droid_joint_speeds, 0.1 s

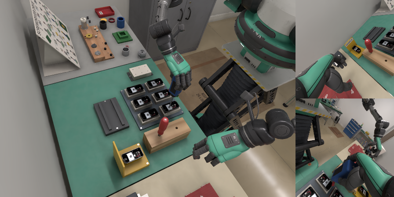R joints 54 48 -61 112 102 -71 -56, 367 -47 995, -4 11 -99, -31 94 12, 36, tips 16 21 124, 23 71 125, 5 73 125, -13 67 121, -27 67 109. L joints 110 81 -121 129 59 -47 45, 442 242 1007, -1 -3 -100, -97 26 0, 54, tips 15 -12 124, 23 -81 125, 6 -81 126, -10 -40 66, -21 -40 59. Torso joints 346. Base. Camera 775 337 1584, -35 -49 -80, -89 45 11

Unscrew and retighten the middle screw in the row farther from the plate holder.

[0.09, -0.10, 0.01, -0.09, 0.10, -0.19, -0.09, 0.79, 0.000, 0.000, 0.000, 0.000, 0.000, 0.000, 0.000, 0.000, 0.000, 0.000, 0.000, 0.000, 0.000, 0.000, 0.000, -0.01, 0.00, 0.00, -0.01, 0.00, 0.01, -0.01, 0.44, 0.000, 0.000, 0.000, 0.000, 0.000, 0.000, 0.000, 0.000, 0.000, 0.000, 0.000, 0.000, 0.000, 0.000, 0.000, 0.000, 0.000, 0.000, 0.00]
